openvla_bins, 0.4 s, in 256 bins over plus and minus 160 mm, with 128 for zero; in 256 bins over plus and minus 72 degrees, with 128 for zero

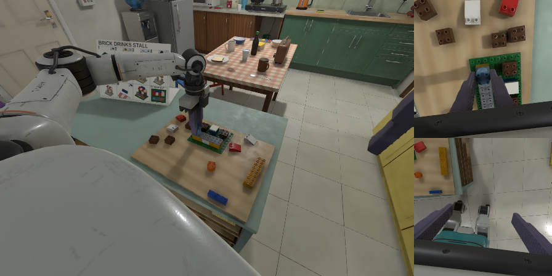R 256 37 157, 0 70 71, 75 47 -46, 128. L -41 -39 656, 0 70 71, 47 -63 62, 30. Base. Head 41 45. Camera 508, 0 -70 -71

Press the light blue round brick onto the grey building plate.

128 128 128 128 128 128 255 128 129 130 128 128 128 40 128 128 128 128 128
